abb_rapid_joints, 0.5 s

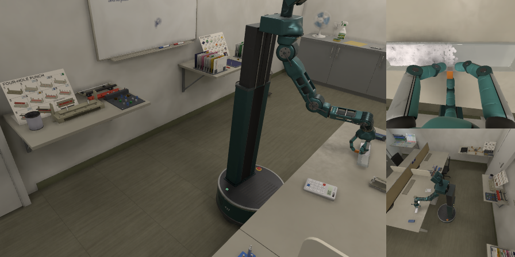R joints -17 33 60 36 -74 115, 552 213 23, 0 0 -100, -21 -98 0, 28, tips 0 -19 150, 16 9 151, -25 14 153. Torso joints 675. Base. Camera 908 -1407 950, -65 56 -52, 65 76 2
MoveAbsJ [-17.4,32.7,60.2,35.6,-73.6,115.4], vmax, fine, tool0;
g_MoveTo 27.8;
Set_thumb [0.0,-19.2,150.2];
Set_index [16.4,9.5,150.6];
Set_middle [-24.7,14.2,152.5];
Set_torso [674.7];
Set_base [0.0,0.0,0.0];

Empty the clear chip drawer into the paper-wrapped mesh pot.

MoveAbsJ [-17.4,30.6,80.7,33.1,-87.6,127.7], vmax, fine, tool0;
g_MoveTo 13.0;
Set_thumb [0.0,-13.8,148.2];
Set_index [7.4,4.4,146.6];
Set_middle [-7.9,4.4,145.8];
Set_base [-0.1,0.0,0.0];
